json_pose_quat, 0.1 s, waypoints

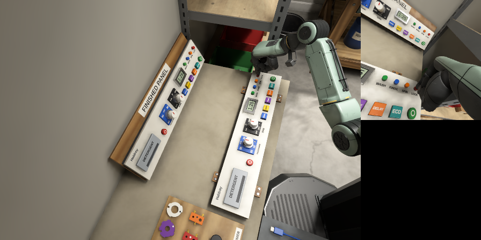R 319 -504 905, 1 0 -100, 81 -59 1, 0, tips 27 52 97, 23 57 149, 8 52 90, -14 49 80. Camera 562 160 1646, 10 -51 -85, -99 -2 -10
{"arm": {"position": [0.319, -0.504, 0.905], "rotation": [0.002, 0.891, 0.454, 0.003], "gripper": 0.000, "thumb": [0.027, 0.052, 0.097], "index": [0.023, 0.057, 0.149], "middle": [0.008, 0.052, 0.090], "ring": [-0.014, 0.049, 0.080]}}

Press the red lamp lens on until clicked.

{"arm": {"position": [0.319, -0.504, 0.920], "rotation": [0.001, 0.891, 0.455, 0.001], "thumb": [0.028, 0.054, 0.097], "index": [0.023, 0.058, 0.149], "middle": [0.008, 0.052, 0.089]}}
